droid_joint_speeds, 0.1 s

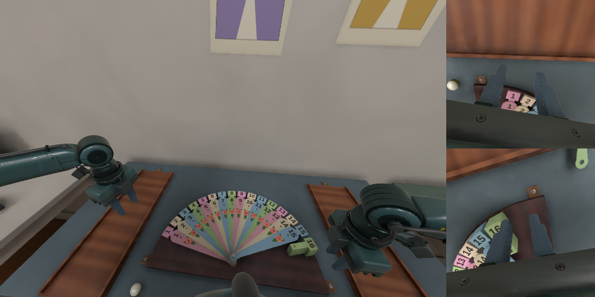R joints 99 70 -112 138 -98 78 -20, 303 -247 104, 0 0 -100, -100 3 0, 25. L joints 102 77 -109 120 89 -82 120, 372 344 124, 0 -1 -100, 98 -20 0, 38. Torso joints 389. Base. Camera 120 11 535, 82 9 -56, 11 -99 0

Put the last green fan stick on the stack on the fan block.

[-0.01, -0.06, 0.00, -0.06, 0.03, -0.01, 0.00, 0.78, -0.03, -0.04, -0.01, -0.08, 0.02, 0.03, -0.04, 0.66, 0.000, -0.168, -0.086, 0.00]
